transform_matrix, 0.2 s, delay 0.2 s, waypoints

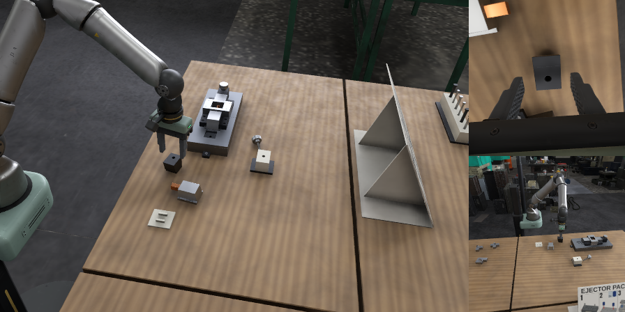R 281 -402 925, 0 0 -100, 19 98 0, 56. Base. Camera -638 -711 1713, 76 10 -64, 18 -98 5
matrix: -0.981 0.194 0.004 0.281 0.194 0.981 0.002 -0.402 -0.003 0.003 -1.000 0.925; gripper: 0.056
base: 0.000 0.000 0.000

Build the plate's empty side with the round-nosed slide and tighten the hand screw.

matrix: -0.981 0.193 0.001 0.281 0.193 0.981 0.004 -0.401 0.000 0.004 -1.000 0.912
base: -0.001 0.000 0.000
